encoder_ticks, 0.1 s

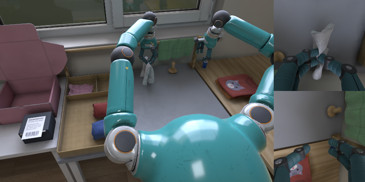R joints 137 83 -72 99 96 -95 49, 584 -269 201, 34 -1 -94, 94 -2 34, 39, tips 0 -29 146, 12 28 147, -12 27 147. L joints 149 28 -103 38 -56 96 129, 645 15 156, 0 0 -100, 0 100 0, 0, tips 0 6 143, 12 -7 145, -12 -7 146. Torso joints 264. Base. Camera -226 253 721, 74 -15 -65, -20 -98 0
3607,2990,1230,3174,3136,962,2604,39,0,-29,146,12,28,147,-12,27,147,3748,2365,872,2479,1409,3144,3518,0,0,6,143,12,-7,145,-12,-7,146,264,0,0,2048

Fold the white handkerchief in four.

3607,2991,1230,3174,3136,962,2604,39,0,-29,146,12,28,147,-12,28,147,3748,2367,872,2481,1409,3143,3518,0,0,-2,140,12,0,142,-12,1,143,264,0,0,2048
